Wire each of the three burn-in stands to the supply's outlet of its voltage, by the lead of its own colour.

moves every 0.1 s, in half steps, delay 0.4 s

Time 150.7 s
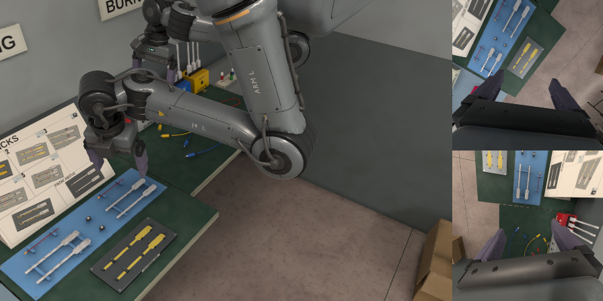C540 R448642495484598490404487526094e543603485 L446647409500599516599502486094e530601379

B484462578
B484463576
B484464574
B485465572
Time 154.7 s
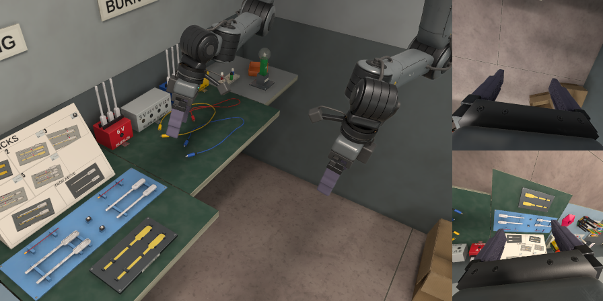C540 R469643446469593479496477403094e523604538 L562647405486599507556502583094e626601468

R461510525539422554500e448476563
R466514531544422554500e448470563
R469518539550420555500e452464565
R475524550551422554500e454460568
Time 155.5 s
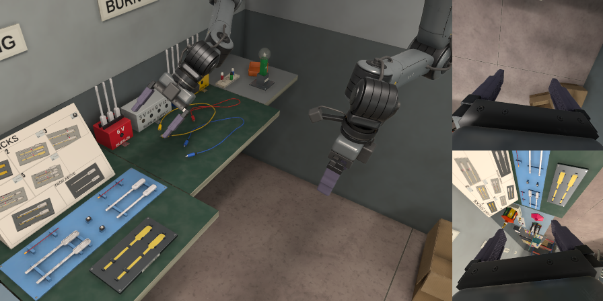C540 R451646456436567463577556468094e500594563 L562647406486599507556502583094e626601468

R494534598553432545500
R498534605552434541500
R501530610550438539500
R507526614546442537500e491438557
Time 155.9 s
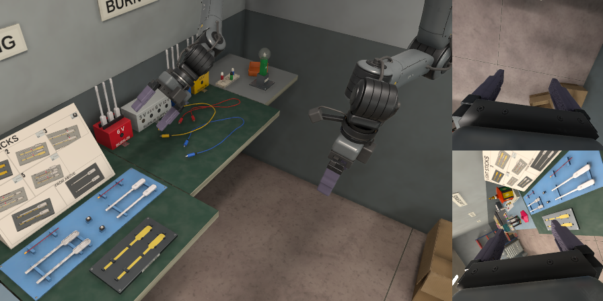C540 R447653471436559451546581537094e491583578 L562647406486599507556502583094e626601468

R512524614543444533500
R511518613539448528500
R516514609537454525500
R518510602531458521500e508452540
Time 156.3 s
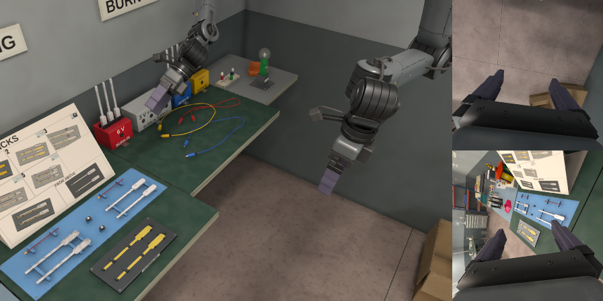C540 R446660494443560444491563577094e488570593 L561647406486599507556502583094e626601468

R520508595526462518500e506452534
R519504587522466516500e510460530
R520502578519470515500e514468527
R518500567517476512500e510470523
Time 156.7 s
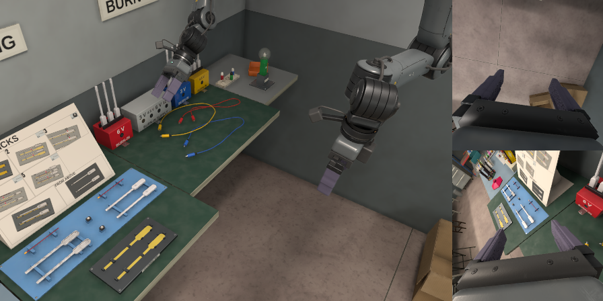C540 R449664519452566442447531579094e488558605 L561647406486599507556502583094e626601468

R516498553513480507500
R513498540509484505500
R511500527505490504500
R505500516504494502500
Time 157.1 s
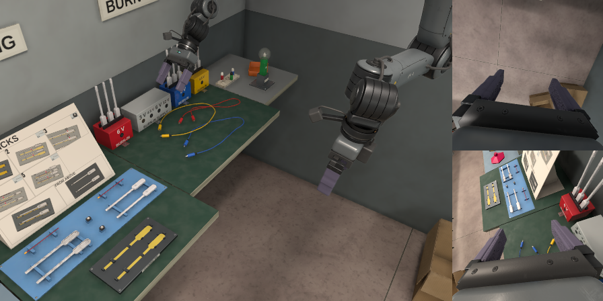C540 R453665539459570442425509565094e490549612 L562647406486599507556502583094e626601468

R502500506
hold
hold
hold
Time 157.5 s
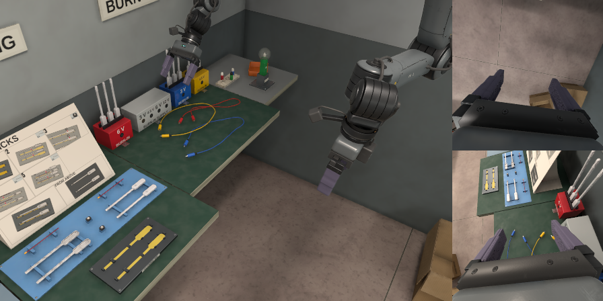C540 R456665549462573443417501556094e492544615 L562647406486599507556502583094e626601468

hold
R500506500 L500506500
R500516500e499518498 L500516500e498516501
R500530500e500530500 L500530500e502532499
R502540499e500540500 L500540500e500540500
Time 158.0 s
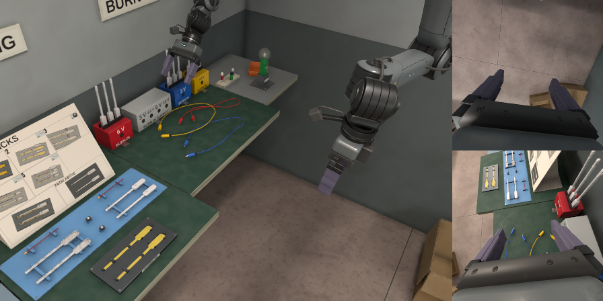C540 R457665549463573443416500555094e492544616 L562647406486599507556502583094e626601468

R500548500e498548497 L500548500e495540506
R498550501e498550494 L500550500e493540508
R500544500e499544498 L500544500e497540502
R500540500e500540500 L500540500e502540499
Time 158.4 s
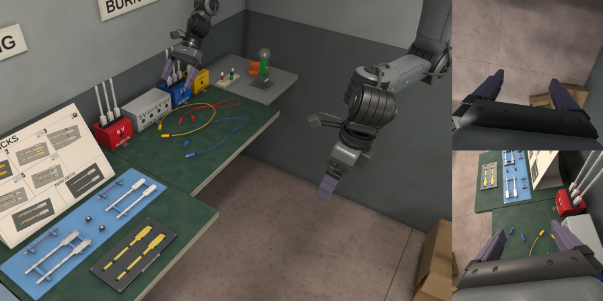C540 R457670549463573443416500555094e492548615 L562652406486599507556502583094e626604468

R500540500e500540500 L500540500e502540499
R500536500e501538502 L500536500e502540499
R500536500e501538502 L500536500e502540499
R498538501e500538500 L500538500e502540499
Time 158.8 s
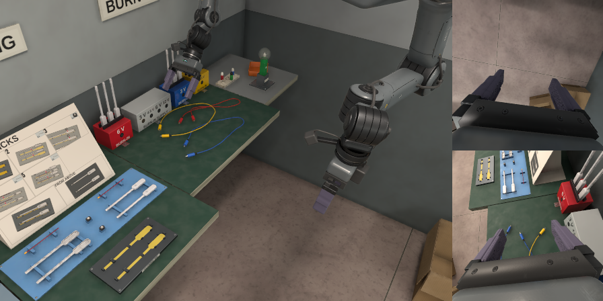C540 R457681549463573443416500555094e492558614 L562662406486599507555502583094e624613469

R500542500e499542498 L500542500e500540500
R500542500e499542498 L500542500e498540501
R500540500e500540500 L500538500e500540500
R500538500e501540502 L500538500e502540499
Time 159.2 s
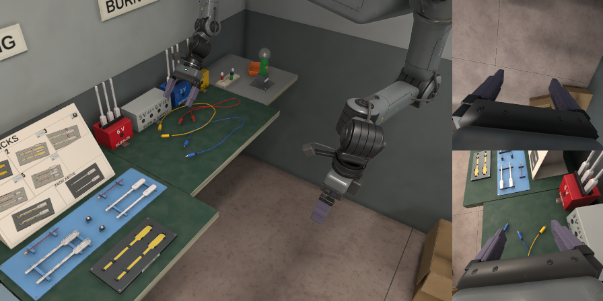C540 R457689549463573443416500555094e492567615 L562671406486599507555502583094e625622469

R500536500e501538502 L500538500e502540499
R500530500e501532504 L500532500e506540495
R500518500e502522506 L500518500e508532491
L500506500
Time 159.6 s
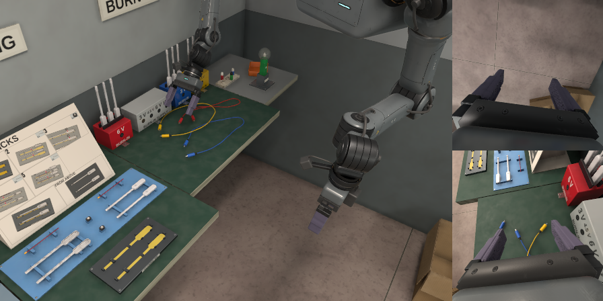C540 R457698549463573443416500555094e492576614 L561680406486599507555502583094e625631469

hold
hold
hold
R500502500
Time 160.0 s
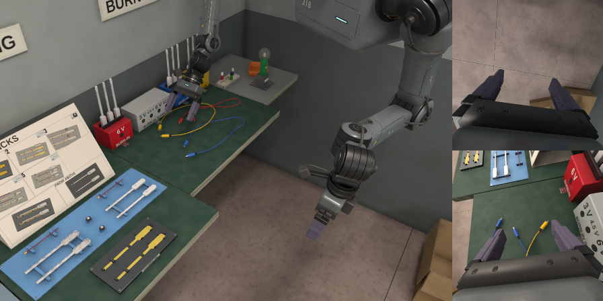C540 R457704549463573443416500555094e492582615 L562685406486599507556502583094e626640468

R498502504500500500464
R493506510
R486510521
R476518534
R467524548
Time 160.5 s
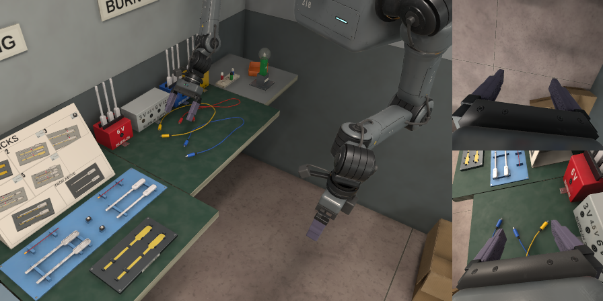C540 R457704549463573443416500555094e492583615 L562685406486599507556502583094e626640468

R462528559
R459532562
R466536551
R478534534
